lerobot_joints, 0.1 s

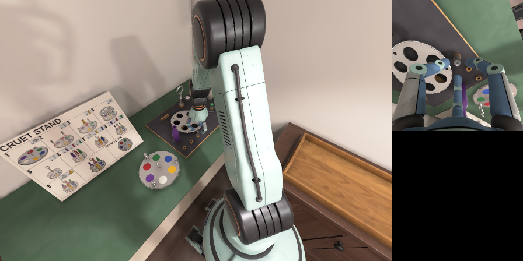R joints 33 25 115 9 34 -148, 348 -243 881, -1 1 -100, -30 95 1, 37, tips 0 -26 146, 23 13 147, -23 13 147. Torso joints 261. Base. Camera 23 152 1504, 41 -47 -78, -76 -65 0
{"j1.pos": 33.4, "j2.pos": 25.0, "j3.pos": 114.8, "j4.pos": 8.7, "j5.pos": 34.1, "j6.pos": -147.8, "grip.pos": 26, "thumb_x.pos": 0.0, "thumb_y.pos": -26.1, "thumb_z.pos": 146.4, "index_x.pos": 23.1, "index_y.pos": 13.3, "index_z.pos": 146.7, "middle_x.pos": -23.1, "middle_y.pos": 13.3, "middle_z.pos": 146.7, "t1.pos": 261.2, "forward.pos": 0.0, "left.pos": 0.0, "turn_left.pos": 0.0}

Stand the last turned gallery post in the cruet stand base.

{"j1.pos": 33.3, "j2.pos": 25.1, "j3.pos": 114.8, "j4.pos": 8.4, "j5.pos": 33.7, "j6.pos": -147.5, "grip.pos": 26, "thumb_x.pos": 0.0, "thumb_y.pos": -26.2, "thumb_z.pos": 146.4, "index_x.pos": 23.1, "index_y.pos": 13.1, "index_z.pos": 146.9, "middle_x.pos": -23.5, "middle_y.pos": 13.6, "middle_z.pos": 146.9, "t1.pos": 261.2, "forward.pos": 0.0, "left.pos": 0.0, "turn_left.pos": 0.0}
